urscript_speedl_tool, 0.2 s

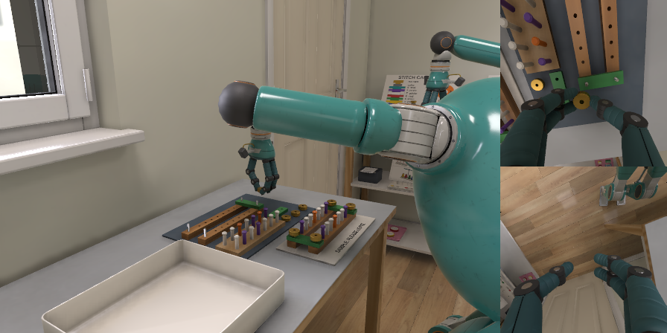R 612 200 1305, 0 100 0, -80 0 -60, 30, tips 0 -24 145, 12 23 147, -12 23 147. L 25 363 1083, -1 100 0, -67 0 74, 15, tips 0 16 144, 12 -16 146, -12 -17 146. Base. Camera 445, -1 27 96, 100 2 0

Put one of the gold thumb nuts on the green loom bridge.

speedl(in_tool([0.000, 0.000, 0.000, 0.00, 0.00, 0.00]), a=5) # right
rq_move(195) # right
set_thumb([0.000, 0.000, 0.000]) # right
set_index([0.000, 0.000, 0.000]) # right
set_middle([0.000, 0.000, 0.000]) # right
speedl(in_tool([0.015, 0.005, 0.001, 0.01, 0.00, -1.60]), a=5) # left
rq_move(254) # left
set_thumb([0.000, 0.000, 0.000]) # left
set_index([0.000, 0.000, 0.000]) # left
set_middle([0.000, 0.000, 0.000]) # left
set_base([0.000, 0.000, 0.00])
